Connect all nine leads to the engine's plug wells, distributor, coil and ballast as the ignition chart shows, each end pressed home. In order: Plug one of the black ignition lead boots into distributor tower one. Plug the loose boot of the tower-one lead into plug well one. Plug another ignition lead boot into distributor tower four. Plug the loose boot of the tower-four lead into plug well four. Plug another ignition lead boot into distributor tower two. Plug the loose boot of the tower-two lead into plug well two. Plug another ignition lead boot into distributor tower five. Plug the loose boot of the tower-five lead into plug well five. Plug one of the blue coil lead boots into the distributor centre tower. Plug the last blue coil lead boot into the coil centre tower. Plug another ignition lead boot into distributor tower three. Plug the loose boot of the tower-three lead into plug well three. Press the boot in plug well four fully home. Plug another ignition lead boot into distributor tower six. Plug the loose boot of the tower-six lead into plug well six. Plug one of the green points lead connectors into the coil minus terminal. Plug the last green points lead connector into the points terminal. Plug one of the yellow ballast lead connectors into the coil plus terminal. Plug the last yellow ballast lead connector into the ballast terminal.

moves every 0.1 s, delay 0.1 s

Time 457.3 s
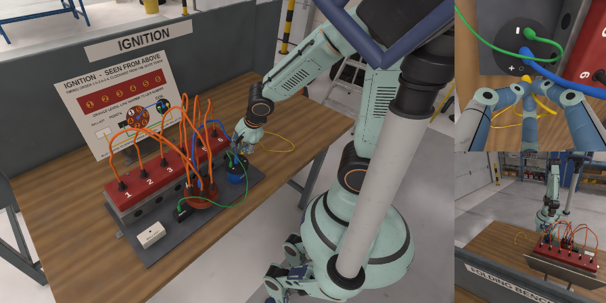C544 R515658416486596526464471589001t500492646i508504648m492504647e578535374

hold
hold
hold
hold
R500506499500500501500
R501510498501500503500
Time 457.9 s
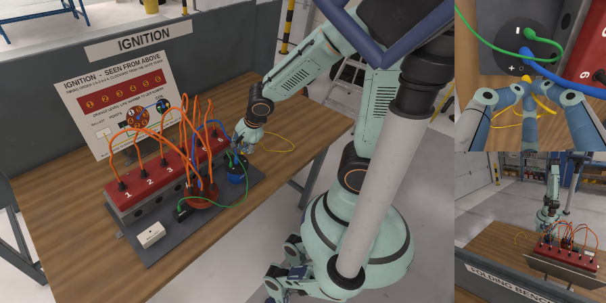C544 R515658416486596526464471589001t500492646i508504648m492504647e578535374

R501509498
R500506499
R500505500
R500505500
R500504500
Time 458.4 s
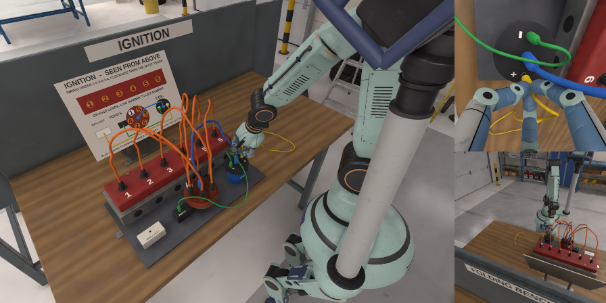C544 R516662416483595526465469588001t500492646i508504648m492504647e576536375

R500503500
R500503500
hold
hold
R500504500
R500506500
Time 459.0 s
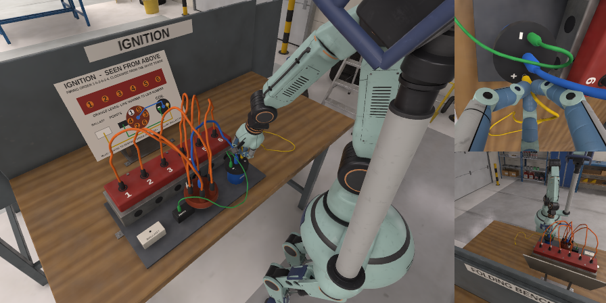C544 R516663416483595527465469588001t500492646i508504648m492504647e575536376

R500507500
R500508500
R500509500
R501510500
hold
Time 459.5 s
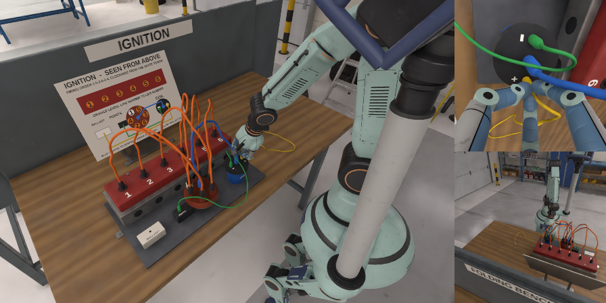C544 R515665416483595527465469588001t500493646i508505648m492505647e573536377

hold
hold
hold
hold
hold
R500502501
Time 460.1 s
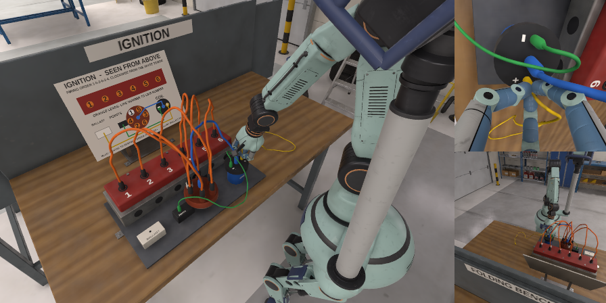C544 R516665416483595527465469588001t500494645i508506648m492505647e573536377

R500499500
R499499500
hold
hold
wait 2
R500500500499500500500t500500499i496497496m505498497
